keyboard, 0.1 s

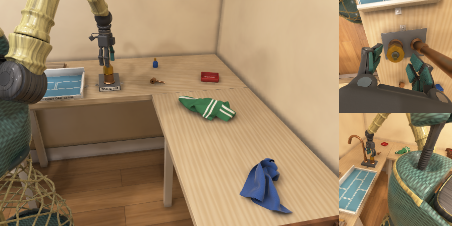R -328 583 1508, 0 100 0, 19 0 98, 71. Base. Camera 1604, 1 52 86, 100 -3 0

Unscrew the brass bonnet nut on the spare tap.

> f14 s1
